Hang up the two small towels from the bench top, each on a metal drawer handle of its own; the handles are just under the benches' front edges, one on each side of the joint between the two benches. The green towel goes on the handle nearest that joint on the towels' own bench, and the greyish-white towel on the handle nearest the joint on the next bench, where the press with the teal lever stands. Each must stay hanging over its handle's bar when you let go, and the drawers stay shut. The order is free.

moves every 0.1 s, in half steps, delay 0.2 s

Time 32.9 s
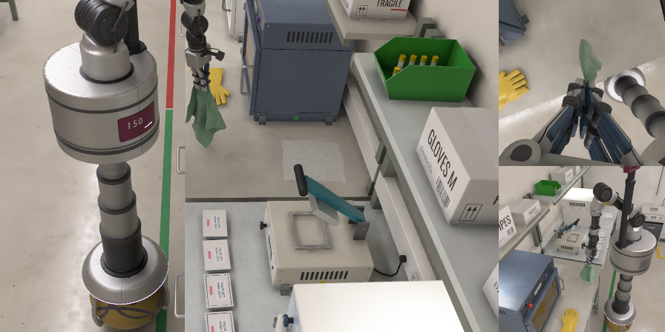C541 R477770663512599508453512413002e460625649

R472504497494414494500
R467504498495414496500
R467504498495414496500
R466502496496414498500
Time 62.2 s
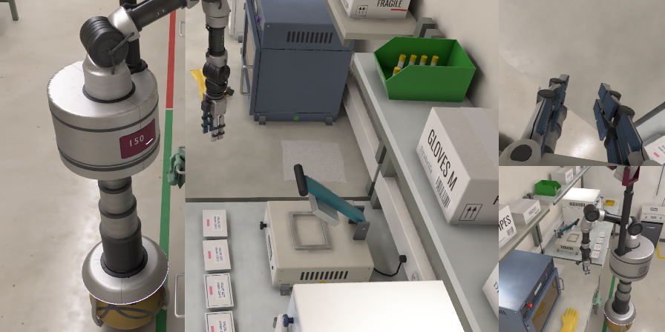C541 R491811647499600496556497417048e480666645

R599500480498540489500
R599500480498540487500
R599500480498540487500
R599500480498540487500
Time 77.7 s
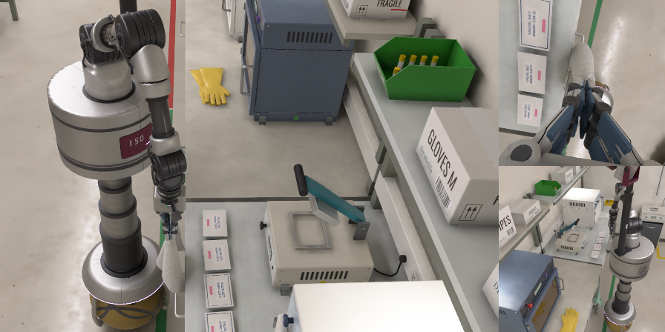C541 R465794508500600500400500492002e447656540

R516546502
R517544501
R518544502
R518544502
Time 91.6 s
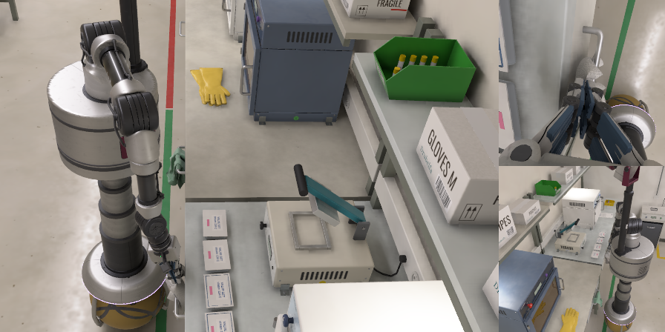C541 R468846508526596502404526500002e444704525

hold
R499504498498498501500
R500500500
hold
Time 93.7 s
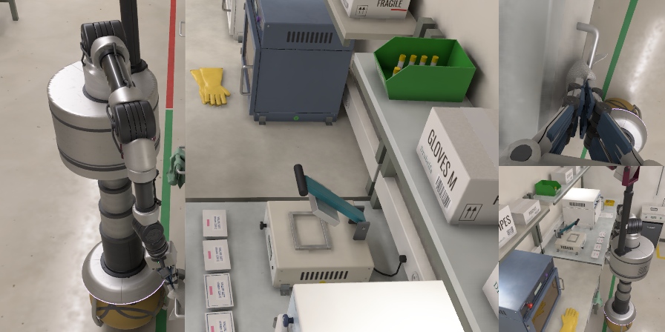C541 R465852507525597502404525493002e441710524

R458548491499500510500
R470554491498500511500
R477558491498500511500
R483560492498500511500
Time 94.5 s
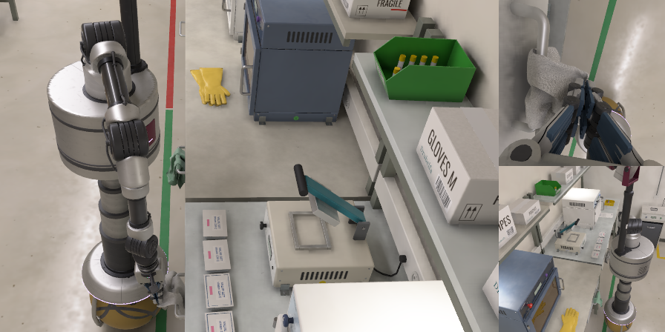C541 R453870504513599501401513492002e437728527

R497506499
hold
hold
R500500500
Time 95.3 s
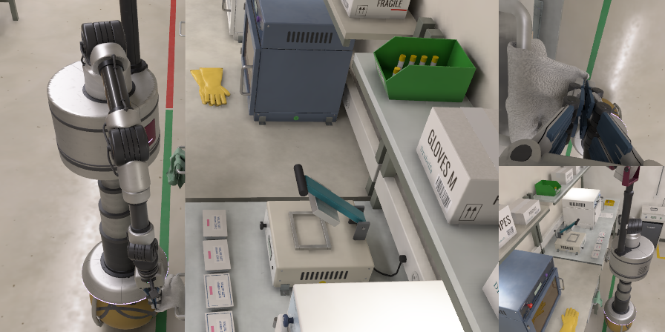C541 R452875504510599500401510492002e436733528

hold
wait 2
R508508502502500492500
R516516502503500483500
R520522501504500476500
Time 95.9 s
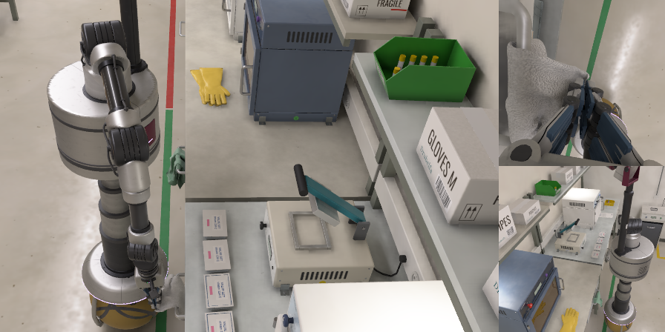C541 R452875504511599500401511492002e436733528

R519518500501500476500
R513512501
R506506498500500493500
hold
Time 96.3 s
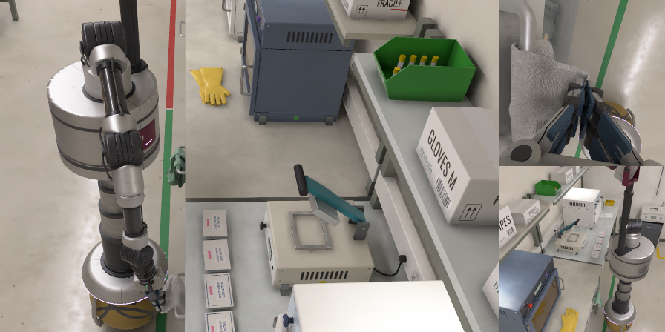C541 R456878504524597502403524493002e432738529

hold
hold
R500498500500500500526
hold
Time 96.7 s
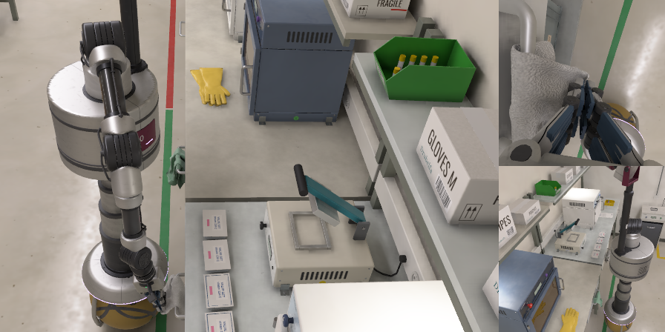C541 R456879504526597502404526493002e431740530

hold
hold
hold
hold
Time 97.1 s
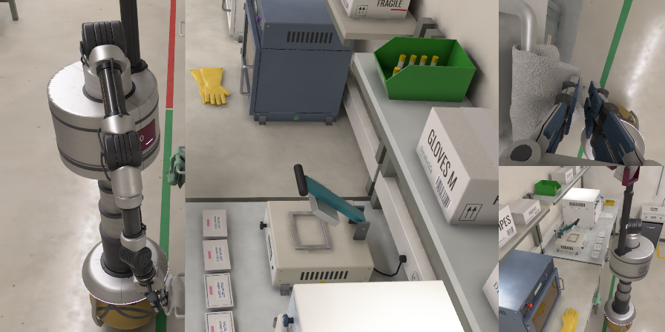C541 R456879504526597502404526493021e431739530

hold
hold
hold
hold
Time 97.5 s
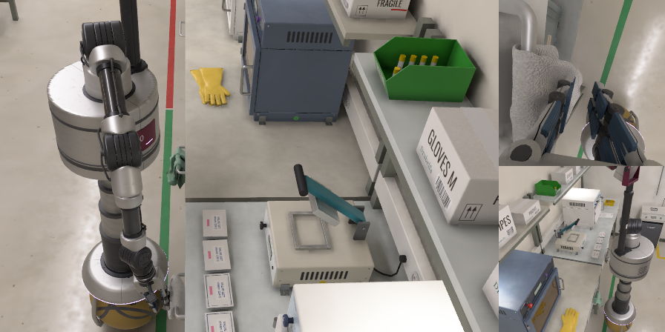C541 R456879504526597502404526493028e431739530

hold
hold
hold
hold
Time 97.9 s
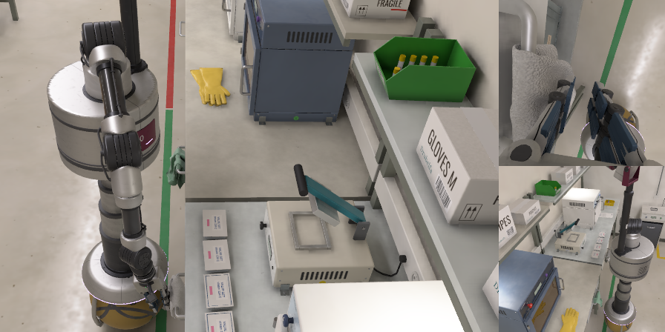C541 R456879504526597502404526493028e431739530

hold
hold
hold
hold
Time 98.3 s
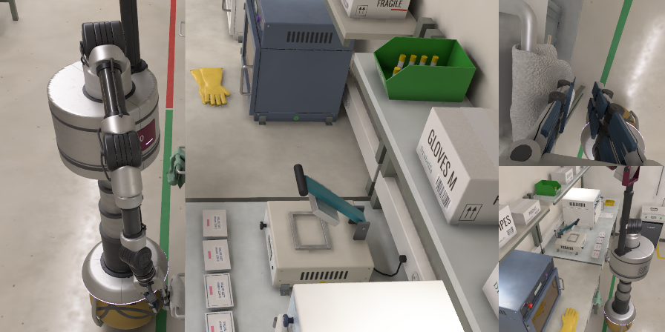C541 R456879504526597502404526493028e431739530

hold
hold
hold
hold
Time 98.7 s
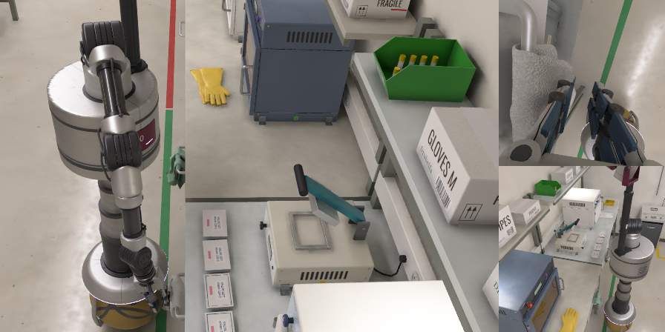C541 R456879504526597502404526493028e431739530

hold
R491490501500500500540
R483478499500500500540
R469462496500500500540
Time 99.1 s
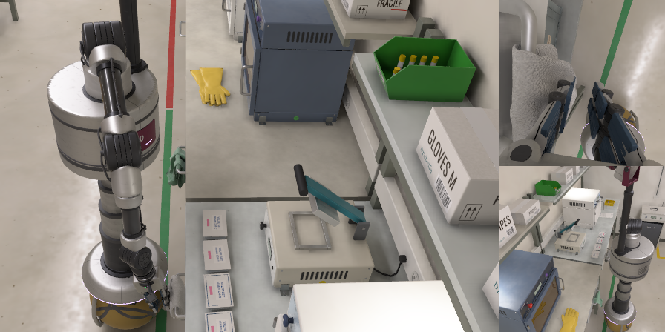C541 R456879504526597502404526493028e431739530

R462452496500500500540
R456436498499500503540
R454424499500500507540
R454414499500500512540
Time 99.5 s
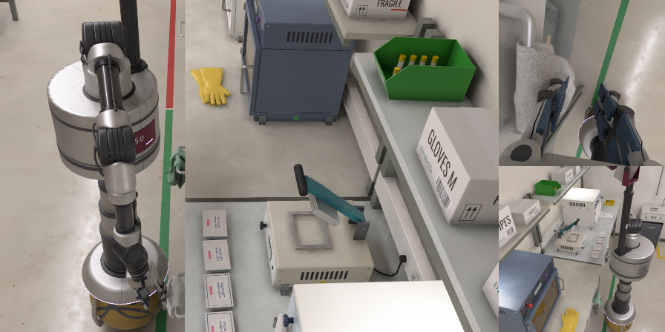C541 R450871503526597501404526493051e429732526

R456410498499500513540
R462404501500500514540
R469398504500500514538
R477398505499500517500
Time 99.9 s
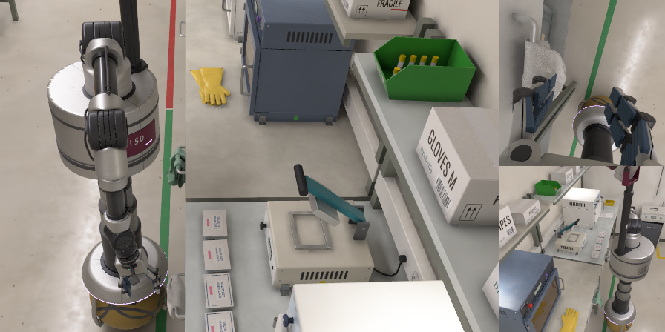C541 R442855503519598500402519493087e426714520

R484398508499500517500
R490408507499500517500
R493418507500500514500
R492428505502500513500
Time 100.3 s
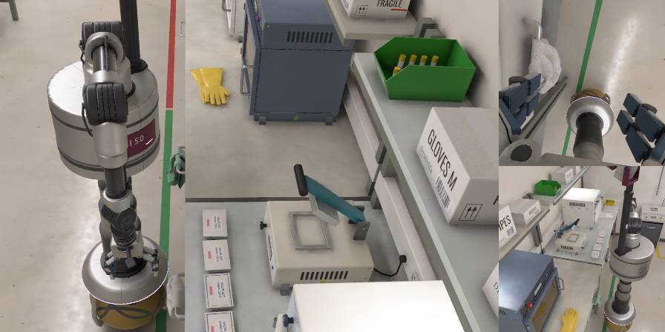C541 R437836503509600500401509493119e427694520

R493442504500500512500
R495456503
R498476501501500504500
R500490500
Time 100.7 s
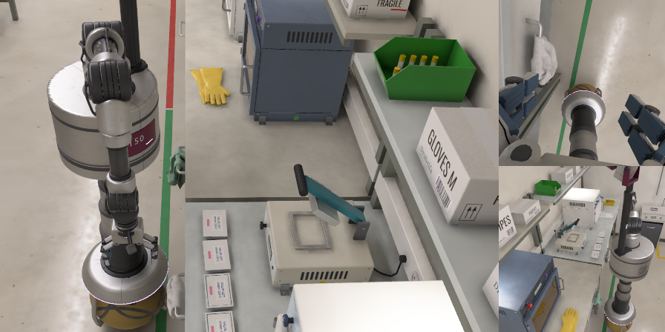C541 R436823504501600499400501493120e430680523

hold
hold
hold
hold
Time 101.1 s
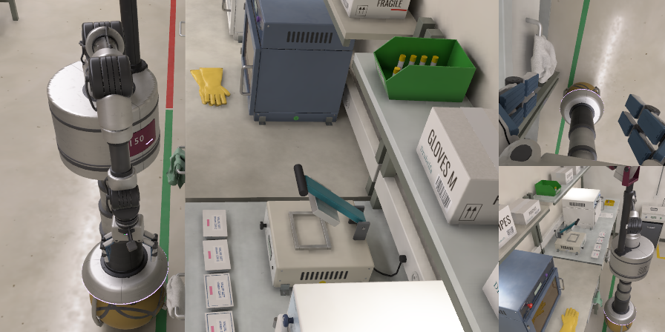C541 R436821504500600500400500493120e430677524

hold
hold
hold
hold
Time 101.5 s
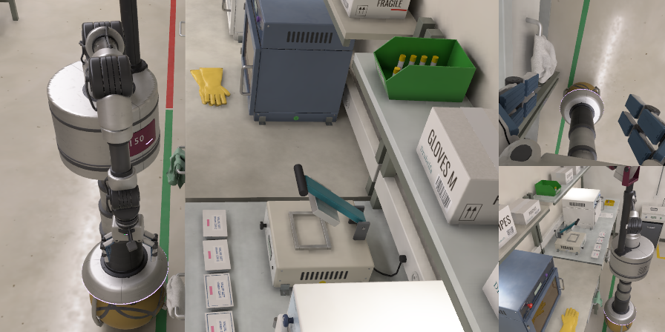C541 R436821504500600500400500493120e430677524

hold
hold
hold
hold
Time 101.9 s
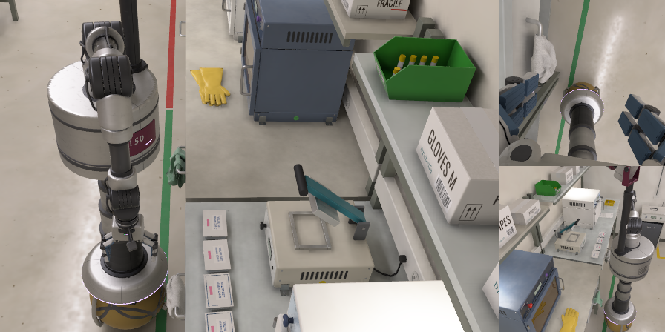C541 R436821504500600500400500493120e430677524

done
